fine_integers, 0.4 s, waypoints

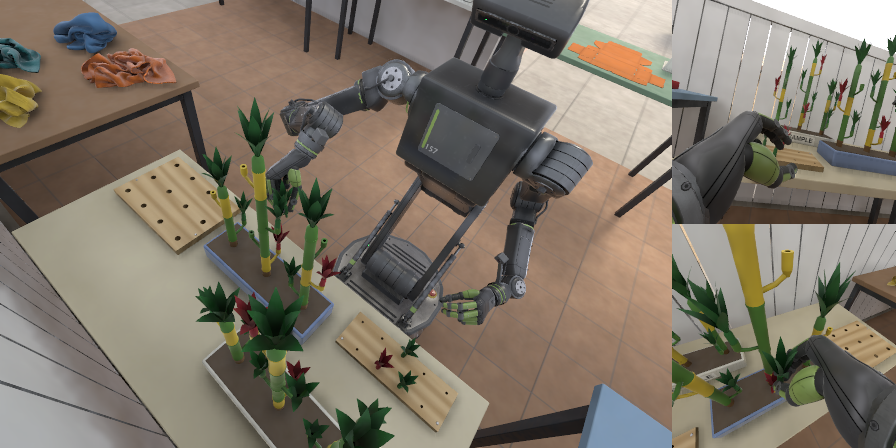R 452 -220 262, 33 45 -83, 72 -69 -8, 5, tips 15 35 124, 24 54 125, 6 55 125, -10 42 56, -22 42 51. L 269 213 74, 57 -74 -35, -76 -32 -56, 28, tips 14 -25 125, 24 -68 125, 6 -69 125, -10 -41 66, -21 -40 59. Base. Camera 813 142 872, -53 -31 -79, -64 76 13
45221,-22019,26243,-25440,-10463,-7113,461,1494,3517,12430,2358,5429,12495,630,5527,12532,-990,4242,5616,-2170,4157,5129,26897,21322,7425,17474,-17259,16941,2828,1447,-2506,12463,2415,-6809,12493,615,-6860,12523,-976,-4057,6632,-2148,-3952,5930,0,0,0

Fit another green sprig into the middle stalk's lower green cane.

48554,-28419,24898,-26688,-10020,-8001,0,1495,4375,12186,2280,4982,12341,631,5082,12337,-1008,4199,5650,-2093,4078,5213,26885,21303,7435,17472,-17245,16949,2836,1453,-2464,12420,2411,-6848,12490,620,-6944,12524,-978,-4057,6589,-2129,-3949,5899,7,-9,0
